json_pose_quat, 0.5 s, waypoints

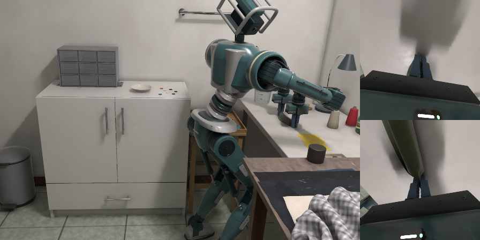R 386 -68 777, 0 -1 -100, 95 -30 1, 6. L 435 119 777, 0 -1 -100, 95 -30 0, 4. Base. Camera -842 -1400 1416, 36 87 -35, 93 -37 4
{"right": {"position": [0.386, -0.068, 0.777], "rotation": [0.003, 0.806, 0.592, 0.000], "gripper": 0.006}, "left": {"position": [0.435, 0.119, 0.777], "rotation": [0.003, 0.807, 0.591, -0.003], "gripper": 0.004}, "base": [0.000, 0.000, 0.000]}

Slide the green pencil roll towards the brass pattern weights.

{"right": {"position": [0.388, -0.069, 0.792], "rotation": [0.004, 0.806, 0.591, -0.001], "gripper": 0.005}, "left": {"position": [0.436, 0.119, 0.793], "rotation": [0.003, 0.807, 0.591, -0.002]}}
